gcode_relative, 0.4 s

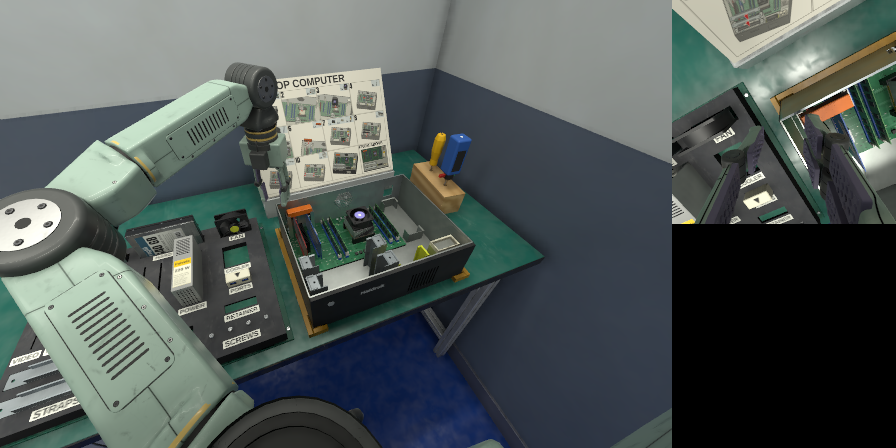R 769 -75 115, 0 -1 -100, -47 -88 0, 40. Base. Camera 233 -30 513, 67 -26 -69, -36 -93 0

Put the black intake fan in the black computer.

G91 G1 X8.8 Y29.7 Z-2.3 A0.2 B-0.1 C-16.0 S40.2
